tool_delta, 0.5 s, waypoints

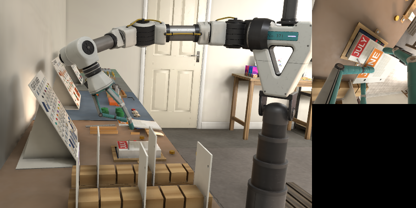R -105 309 1133, 47 88 10, 86 -47 17, 88, tips 0 24 184, 57 30 202, -56 30 202. Base. Camera 1222, 1 19 98, 100 -6 0

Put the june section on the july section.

R512482537491500500485t500500500i489498501m510498501 B500500500
